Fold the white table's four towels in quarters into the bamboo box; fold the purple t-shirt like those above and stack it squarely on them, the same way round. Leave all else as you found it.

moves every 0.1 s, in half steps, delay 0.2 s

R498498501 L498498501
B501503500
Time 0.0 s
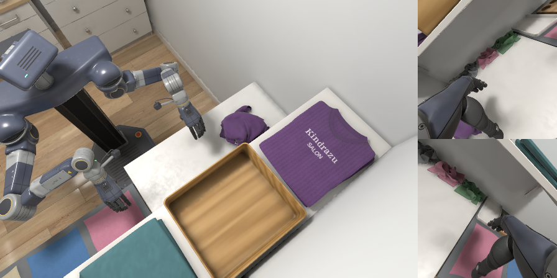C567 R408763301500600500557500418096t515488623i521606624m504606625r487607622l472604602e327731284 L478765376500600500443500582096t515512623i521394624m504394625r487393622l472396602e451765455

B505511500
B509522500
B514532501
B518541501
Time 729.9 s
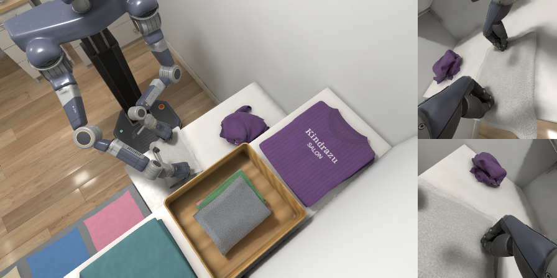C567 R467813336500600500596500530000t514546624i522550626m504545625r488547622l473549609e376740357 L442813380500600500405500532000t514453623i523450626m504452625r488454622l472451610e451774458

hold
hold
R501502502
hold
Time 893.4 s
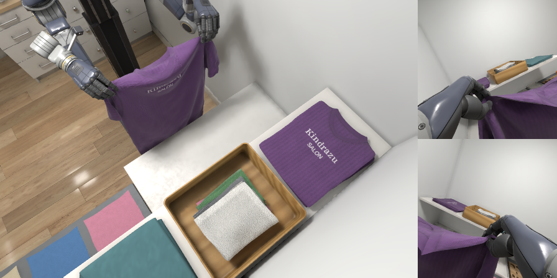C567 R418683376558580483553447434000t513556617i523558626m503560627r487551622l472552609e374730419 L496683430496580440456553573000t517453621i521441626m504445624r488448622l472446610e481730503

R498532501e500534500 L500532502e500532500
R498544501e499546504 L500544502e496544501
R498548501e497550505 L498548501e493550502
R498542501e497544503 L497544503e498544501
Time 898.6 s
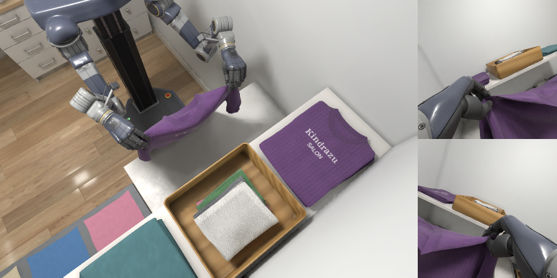C567 R445708337557580483553448434000t513556617i523558626m503560627r487551622l472552609e392751394 L522708391496580440457552573000t517453621i521441626m504445624r488448622l472446610e498750474

R520514470 L520514470498498500500
R519514472 L520514470
R517514471 L517514471
R517514471 L519514472
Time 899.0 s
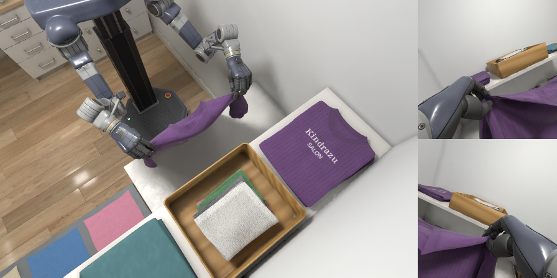C567 R450712330557580483553448434000t513556617i523558626m503560627r487551622l472552609e392750394 L527712384496580440456553573000t517453621i521441626m504445624r488448622l472446610e497749473

R518514469 L519516472
R520514470 L517516471
R519516472 L517516471
R519516472 L519516472
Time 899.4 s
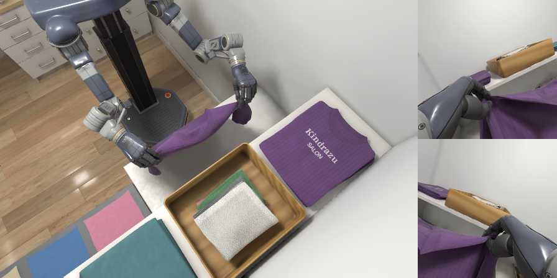C567 R455716323557580483553448434000t513556617i523558626m503560627r487551622l472552609e393749393 L532716377496580440456553573000t517453621i521441626m504445624r488448622l472446610e497748471

R519516472 L519516472
R517516471 L519516472
R517518471 L519516472
R517518471 L519516472
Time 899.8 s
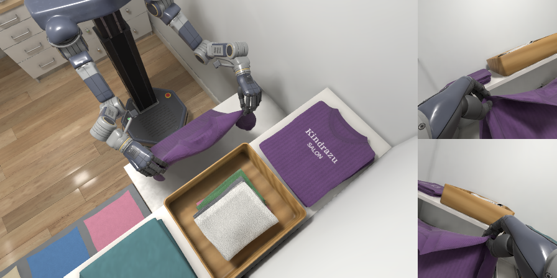C567 R460720316557580483553448434000t513556617i523558626m503560627r487551622l472552609e394747392 L537720371496580440456553573000t517453621i521441626m504445624r488448622l472446610e497746468

R516516475 L516516475
R513512481 L513514481
R507508487 L507508487
R504504493 L504504493
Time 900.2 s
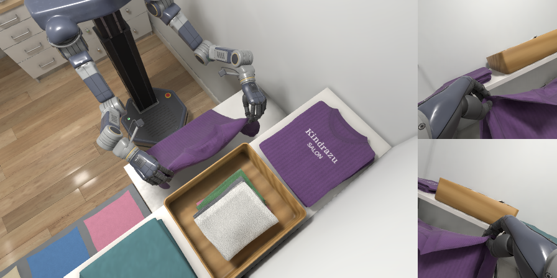C567 R464724310557580483553447434000t513556617i523558626m503560627r487551622l472552609e395745391 L541724364496580440456553573000t517453621i521441626m504445624r488448622l472446610e497744466

hold
hold
R498498501
hold
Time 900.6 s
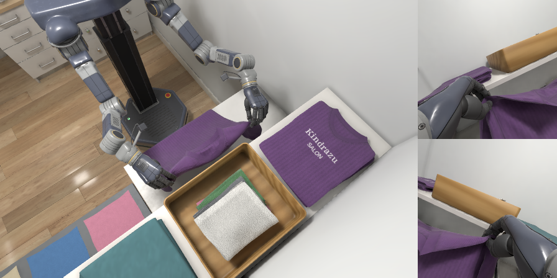C567 R465725308557580483553447434000t513556617i523558626m503560627r487551622l472552609e395744390 L543725362496580439456553573000t517453621i521441626m504445624r488448622l472446610e497743465

hold
hold
hold
hold
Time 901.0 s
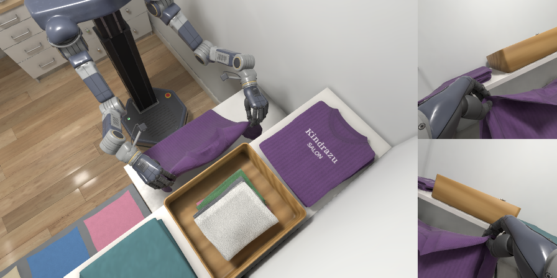C567 R465725308557580483553447434000t513556617i523558626m503560627r487551622l472552609e395744390 L543725362496580439456553573000t517453621i521441626m504445624r488448622l472446610e497743465

hold
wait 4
R500496502 L498494501
R500492502 L498492501
R498486501 L498488501
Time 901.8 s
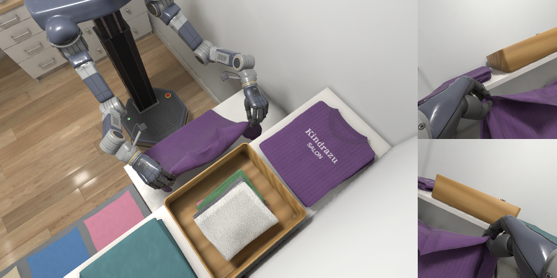C567 R465725308557580483553447434000t513556617i523558626m503560627r487551622l472552609e395744390 L543725362496580439456553573000t517453621i521441626m504445624r488448622l472446610e497743465

R498482501 L500482502
R498480501500498498500 L500478502
R498478501 L498476501
R498476501 L498474500
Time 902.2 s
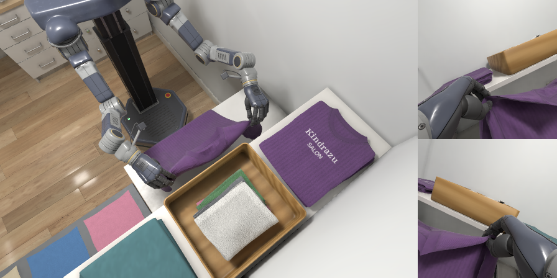C567 R465722308558580483553447434000t513556617i523558626m503560627r487551622l472552609e395742389 L543722362496580440456553573000t517453621i521441626m504445624r488448622l472446610e498741464

R500474502 L498476500
R500476502 L500476502
R498476501 L500476502
R498476500 L498474501
